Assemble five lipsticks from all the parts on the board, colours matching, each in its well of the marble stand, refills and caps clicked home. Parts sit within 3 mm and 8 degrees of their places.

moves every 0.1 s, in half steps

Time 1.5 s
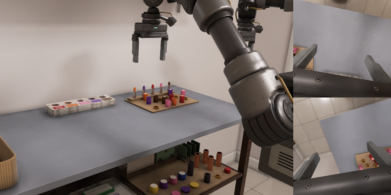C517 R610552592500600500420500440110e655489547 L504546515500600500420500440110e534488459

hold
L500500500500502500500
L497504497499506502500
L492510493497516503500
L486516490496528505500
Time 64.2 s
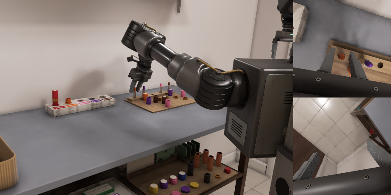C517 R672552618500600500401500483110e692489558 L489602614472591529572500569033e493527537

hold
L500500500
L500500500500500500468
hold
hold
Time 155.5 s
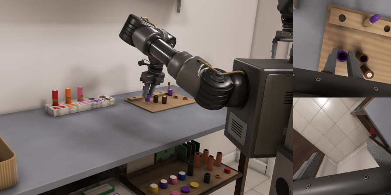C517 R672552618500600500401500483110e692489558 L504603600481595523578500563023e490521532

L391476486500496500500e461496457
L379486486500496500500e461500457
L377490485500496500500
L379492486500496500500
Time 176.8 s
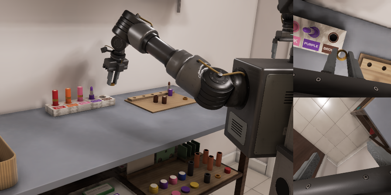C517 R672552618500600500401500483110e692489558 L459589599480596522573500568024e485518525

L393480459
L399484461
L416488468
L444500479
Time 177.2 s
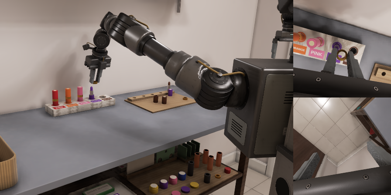C517 R672552618500600500401500483110e692489558 L443587593481596522573500568024e482520522

L471512491
L490512497
L498506499
hold
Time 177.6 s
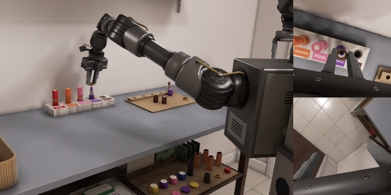C517 R672552618500600500401500483110e692489558 L439589591480596521573500568024e481522522

hold
hold
L500516500506500506500
L502530501511500512500e458524452
L501534496515500513500e450532443
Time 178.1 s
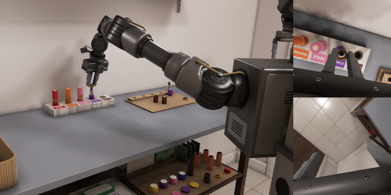C517 R672552618500600500401500483110e692489558 L439591592476594524573501568024e477524517

L501526498515500511500e459530450
L502518499512500508500
L504510501
L499502502
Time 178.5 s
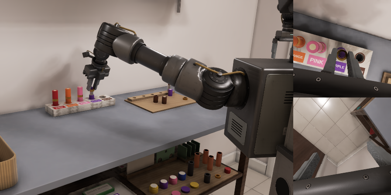C517 R672552618500600500401500483110e692489558 L439595591471590532573500568024e471528510

L497502503498500499500
L497506503490500493500
L500508500483500487500
L501508498485500487500
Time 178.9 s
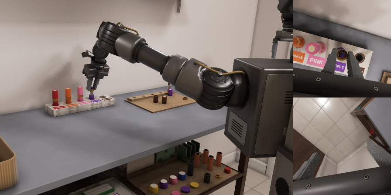C517 R672552618500600500401500483110e692489558 L439595592475593527573500568024e474527515

hold
hold
hold
L499498498505500506500
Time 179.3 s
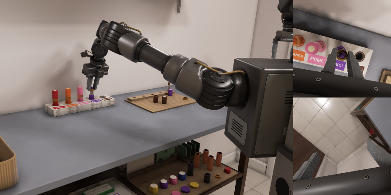C517 R672552618500600500401500483110e692489558 L439595592477594525573500568024e476527517

L499490498511500512500
L499494496513500512500
L501502498510500507500
L499506502
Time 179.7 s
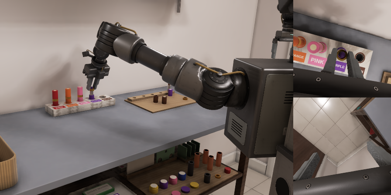C517 R672552618500600500401500483110e692489558 L439595591471591531573500568024e472528510

L496504505500500500500
L497506503490500493500
L500510500484500485500
L501510498485500487500
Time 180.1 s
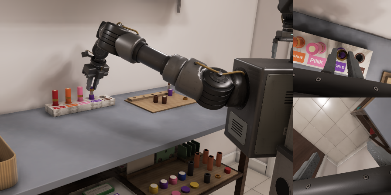C517 R672552618500600500401500483110e692489558 L439595592474592529573500568024e474528515

hold
hold
hold
hold
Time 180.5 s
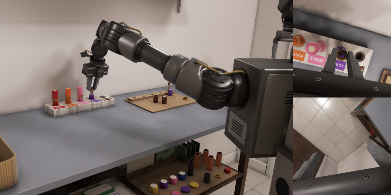C517 R672552618500600500401500483110e692489558 L439595592478594525574500568024e476527518

hold
L498498499
L498488499497500497500
L498478499497500497500
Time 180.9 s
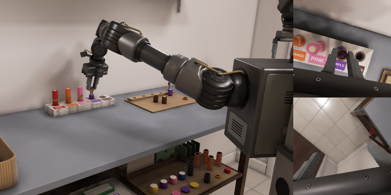C517 R672552618500600500401500483110e692489558 L439595591478595524574500568024e476527518

L502468501497500497500
L502468499496500499500
L502474501
L500488500498498499500
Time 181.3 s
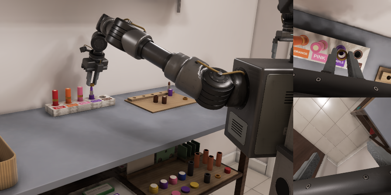C517 R672552618500600500401500483110e692489558 L439589592480595522574500568024e480524521

hold
L500500500
hold
hold
L499514498506500506500
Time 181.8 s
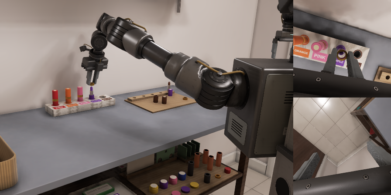C517 R672552618500600500401500483110e692489558 L439589592480596521573500568024e480524522

L499528498511500512500
L499532496515502513500
L501526498515502511500
L502516499512500508500
